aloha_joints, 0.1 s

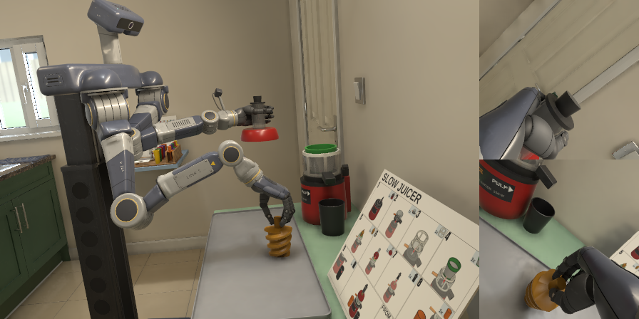R joints 51 32 -57 95 25 -75 6, 537 -239 109, -1 0 -100, 99 12 -1, 14, tips 15 32 124, 21 61 125, 3 61 125, -13 56 122, -28 58 109. L joints -89 66 98 119 -16 -5 39, 536 176 387, 99 -17 0, -17 -98 -4, 4, tips 14 -29 121, 19 -51 123, 4 -45 121, -12 -50 122, -28 -52 107. Torso joints 594. Base. Camera 561 -1261 502, -11 97 -20, 99 9 -10
[-1.560, 1.155, 1.716, 2.082, -0.280, -0.083, 0.685, 0.05, 0.014, -0.029, 0.121, 0.019, -0.051, 0.123, 0.004, -0.045, 0.121, -0.012, -0.050, 0.122, -0.028, -0.052, 0.107, 0.893, 0.557, -1.000, 1.662, 0.433, -1.302, 0.097, 0.14, 0.015, 0.032, 0.124, 0.021, 0.061, 0.125, 0.003, 0.061, 0.125, -0.013, 0.056, 0.122, -0.028, 0.058, 0.109, 0.594, 0.000, 0.000, 0.000]

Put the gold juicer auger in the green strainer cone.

[-1.560, 1.159, 1.716, 2.084, -0.283, -0.085, 0.683, 0.00, 0.013, -0.050, 0.115, 0.020, -0.039, 0.118, 0.004, -0.045, 0.121, -0.012, -0.050, 0.122, -0.025, -0.050, 0.106, 0.867, 0.635, -0.988, 1.701, 0.475, -1.377, 0.153, 0.00, 0.017, 0.051, 0.117, 0.020, 0.049, 0.121, 0.005, 0.055, 0.123, -0.013, 0.056, 0.122, -0.028, 0.058, 0.109, 0.594, 0.000, 0.000, 0.000]
